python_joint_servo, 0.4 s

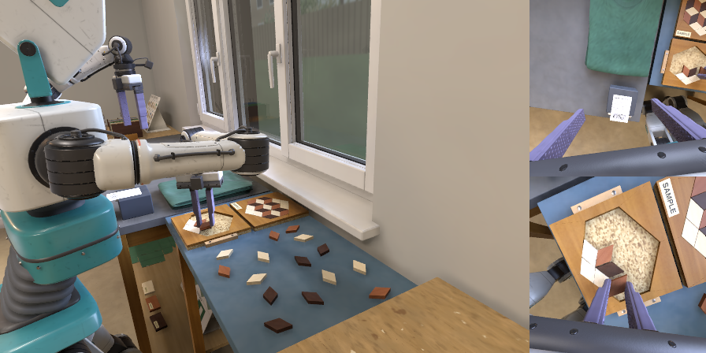R joints 83 18 -92 101 -97 87 40, 405 -24 46, 0 0 -100, 68 -73 0, 28. L joints 126 63 -96 99 -68 113 -140, 400 347 316, 0 0 -100, 0 -100 0, 128. Torso joints 333. Base. Camera -97 -848 505, 64 69 -33, 72 -69 -6
right.servo_j([1.455, 0.320, -1.606, 1.765, -1.696, 1.519, 0.705])
right.gripper.move(0.028)
left.servo_j([2.208, 1.098, -1.674, 1.734, -1.192, 1.977, -2.443])
left.gripper.move(0.128)
torso.move(0.333)
base.move(0.000, 0.000, 0.000)

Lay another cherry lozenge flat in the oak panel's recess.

right.servo_j([1.445, 0.318, -1.614, 1.760, -1.707, 1.509, 0.703])
right.gripper.move(0.000)
